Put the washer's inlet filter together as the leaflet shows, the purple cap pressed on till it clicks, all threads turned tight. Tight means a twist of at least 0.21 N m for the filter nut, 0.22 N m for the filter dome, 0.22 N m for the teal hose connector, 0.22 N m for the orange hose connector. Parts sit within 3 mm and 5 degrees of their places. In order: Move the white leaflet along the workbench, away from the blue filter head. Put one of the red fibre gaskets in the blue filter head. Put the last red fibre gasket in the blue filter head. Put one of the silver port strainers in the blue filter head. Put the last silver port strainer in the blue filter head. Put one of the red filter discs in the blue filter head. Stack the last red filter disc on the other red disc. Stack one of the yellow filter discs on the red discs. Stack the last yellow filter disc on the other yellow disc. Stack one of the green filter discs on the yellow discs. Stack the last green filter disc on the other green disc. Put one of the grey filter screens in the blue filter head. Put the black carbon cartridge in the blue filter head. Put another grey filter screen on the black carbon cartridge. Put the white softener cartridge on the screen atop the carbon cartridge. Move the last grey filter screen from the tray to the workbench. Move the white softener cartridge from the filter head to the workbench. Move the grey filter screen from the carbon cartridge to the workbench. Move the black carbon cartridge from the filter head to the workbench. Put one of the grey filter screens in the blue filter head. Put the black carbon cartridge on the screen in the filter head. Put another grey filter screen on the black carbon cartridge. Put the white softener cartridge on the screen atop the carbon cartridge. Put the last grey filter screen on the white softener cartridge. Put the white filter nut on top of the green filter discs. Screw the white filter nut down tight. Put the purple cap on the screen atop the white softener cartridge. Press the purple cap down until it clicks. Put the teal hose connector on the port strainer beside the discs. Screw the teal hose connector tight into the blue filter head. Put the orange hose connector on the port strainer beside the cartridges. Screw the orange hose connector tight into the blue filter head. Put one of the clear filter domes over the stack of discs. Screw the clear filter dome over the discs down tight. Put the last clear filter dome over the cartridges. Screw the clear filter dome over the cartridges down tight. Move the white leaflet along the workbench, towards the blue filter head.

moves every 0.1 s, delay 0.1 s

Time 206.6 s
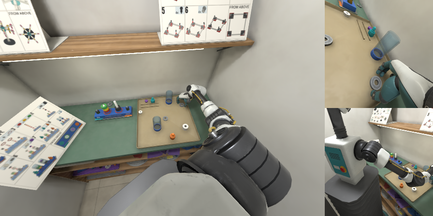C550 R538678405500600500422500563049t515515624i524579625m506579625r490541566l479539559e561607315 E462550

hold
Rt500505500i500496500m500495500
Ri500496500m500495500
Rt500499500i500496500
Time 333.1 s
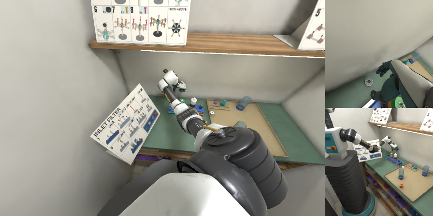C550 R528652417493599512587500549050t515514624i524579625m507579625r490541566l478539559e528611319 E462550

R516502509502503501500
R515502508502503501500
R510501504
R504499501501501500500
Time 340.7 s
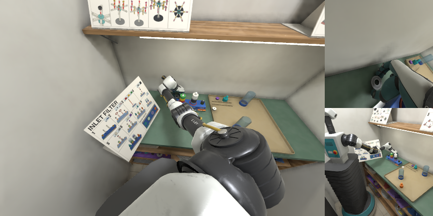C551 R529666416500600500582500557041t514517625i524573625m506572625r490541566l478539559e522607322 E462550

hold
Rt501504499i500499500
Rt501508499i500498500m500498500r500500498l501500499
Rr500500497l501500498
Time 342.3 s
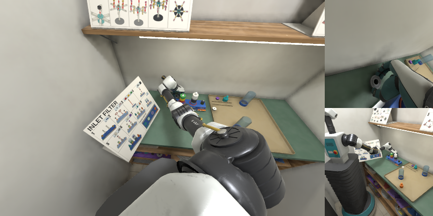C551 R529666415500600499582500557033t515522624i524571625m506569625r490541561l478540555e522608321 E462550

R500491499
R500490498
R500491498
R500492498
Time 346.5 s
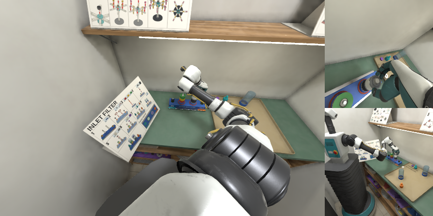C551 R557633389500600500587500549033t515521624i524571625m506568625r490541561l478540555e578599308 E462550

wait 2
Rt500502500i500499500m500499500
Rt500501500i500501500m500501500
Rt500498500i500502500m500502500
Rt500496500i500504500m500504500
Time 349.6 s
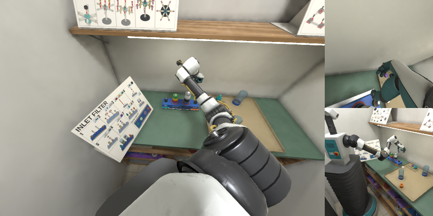C551 R553629408501600500571500571046t515516625i524578625m506577625r490540566l479539560e561604316 E462550

B474470492
B473468492
B474468493
B474469493
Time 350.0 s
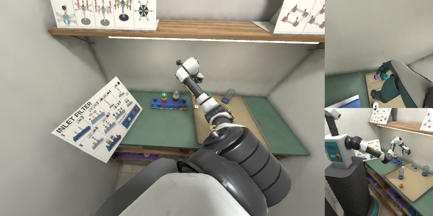C551 R552629408501600500571500571046t515516625i524578625m506577625r490540566l479539560e559604317 E462550

B475471493
B478474494
B481477495
B484481495
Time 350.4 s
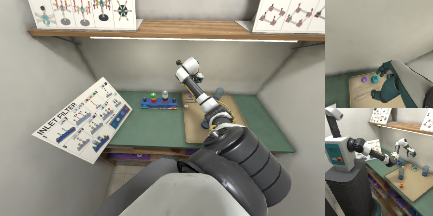C551 R552629407500600500571500571046t515516625i524578625m506577625r490540566l479539560e561604316 E462550

R497498500500500500500 B487485496
B492491498
R498498499 B496496499
hold
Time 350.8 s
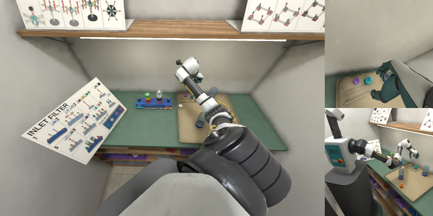C551 R551629407500600500571500571046t515516625i524578625m506577625r490540566l479539560e560604316 E462550

hold
hold
hold
hold
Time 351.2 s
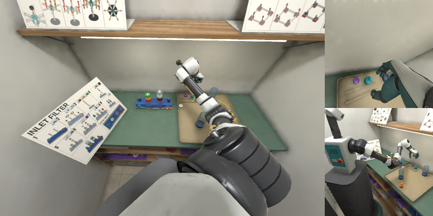C551 R552629407500600500571500571046t515516625i524578625m506577625r490540566l479539560e562604316 E462550

hold
hold
hold
R492503491500492500500t500502500i500499500
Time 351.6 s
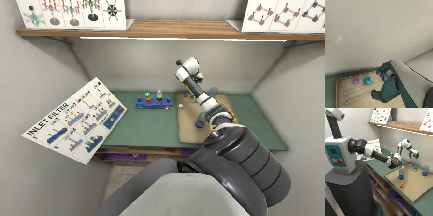C551 R552629407500600500571500571046t515516625i524578625m506577625r490540566l479539560e562604316 E462550

R484508481500484500500t500505500i500498500m500498500r500500498l500500499
R475515471500479500500t500503500i500496500m500497500r500501500l501500500
R470521464500478501500t500504500i500498500m500498500r500500499
R467528462500478501500t500500499m500501500r500500501l500500501
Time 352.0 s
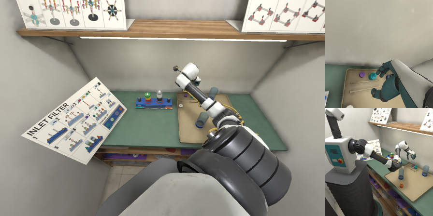C551 R544635398501600500551500586040t515520625i524575626m506575625r490540566l479539559e572605308 E462550

R468534464500479501500t500499500i500499500m500499500
R474536473500481501500t500499500
R482535481500484501500
R491522491500490500500
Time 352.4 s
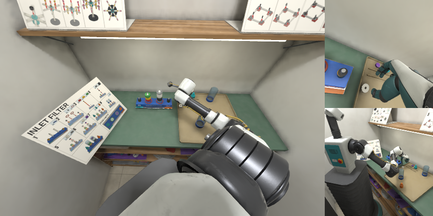C551 R534649387500600500527500596039t515520624i524574625m506574625r490540566l478539560e576610298 E462550

R497510496
R499501499
hold
R499498500
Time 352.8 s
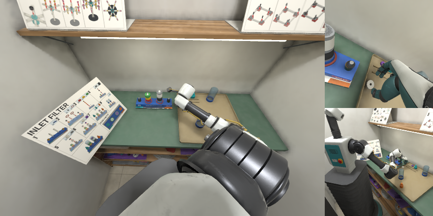C551 R534652386500600500524500597039t515520624i524574625m506574625r490540566l478539560e576611297 E462550

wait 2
R499509500
R499519500
R499524499
R499521499
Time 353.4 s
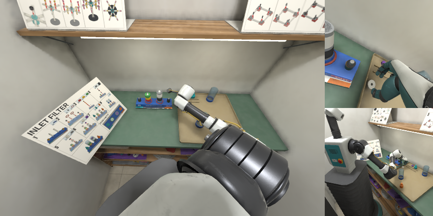C551 R533657386500600500524500597039t515520624i524574625m506574625r490540566l478539560e573615295 E462550

R499517499
R499512499500500500500
R500506499
R500503500
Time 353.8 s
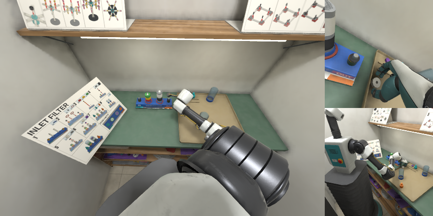C551 R533663386500600500524500597039t515520624i524574625m506574625r490540566l478539560e570618293 E462550

hold
hold
hold
Rt500505500i500495500m500496500
R499498499
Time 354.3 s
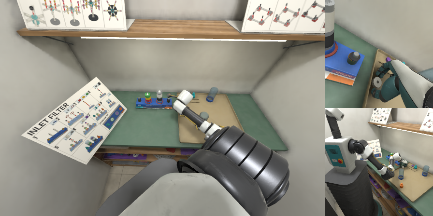C551 R534664386500600500524500597039t515520624i524574625m506574625r490540566l478539560e570618293 E462550

Rt500505500i500495500m500496500
Rt500504500i500495500m500496500
Rt500504500i500495500m500496500
Rt500504500i500494500m500496500
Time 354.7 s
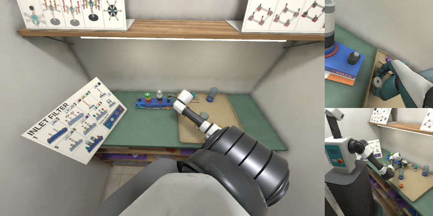C551 R534664386500600500524500597027t515526624i524567626m506568625r490540566l478539560e570618293 E462550

Rt500499500i500499500m500496500
Rm500495500
Rt500505499i500496499m500499500l500500499
Rt501512498i499494499m500499499r500500497l501500497
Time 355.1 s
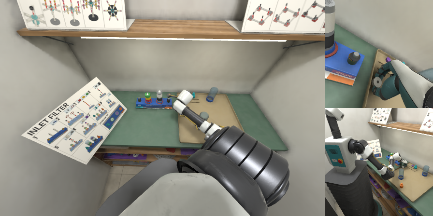C551 R534664386500600500524500597025t515525625i524565626m506565625r490540566l478539560e570618293 E462550

R499497499t500508498i500496499m500501499
R499490499t501507498m500499499r500500497l501500497
R498480499i499495499m500498499r500500497l500500497
R493470497500498500500t501507499m500497499r500500497
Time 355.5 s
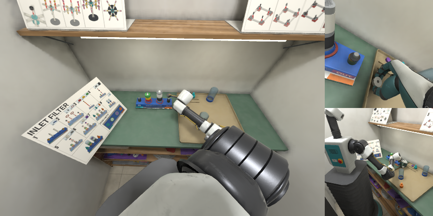C551 R534663386500600500524500597023t515527624i524564626m506566625r490540563l479539557e570618293 E462550

R486463493500497500500l500501498
R476460488500496500500r500501498
R466460485500496500500l500501499
R458464484499496500500t502509498i499495498r500501498l500501498
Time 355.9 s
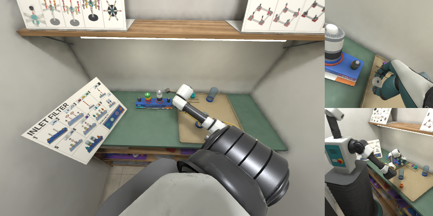C551 R527648383500600500520500598023t515527625i524564626m506566625r490541560l479540554e570616296 E462550

R454467485499496500500i499494498m500497499
R451470489500495500500r499501498l500501498
R449472493500495500500
R448475500500495500500r500501498
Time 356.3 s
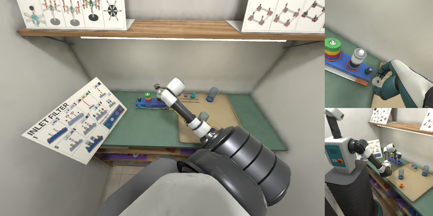C551 R510636378500600500514500599023t515527624i524564626m506566625r490542558l478541552e546626297 E462550

R447477506500495500500
R448481513500495499500
R449484519500495499500
R451488525500495500500
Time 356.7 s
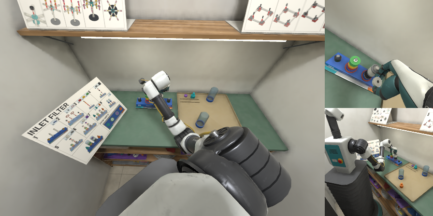C551 R492629380500600500508500600023t515527624i524564626m506566625r490542556l478541551e523626299 E462550

R454493528500495501500
R463502525500495500500
R474509520501495500500
R486509511
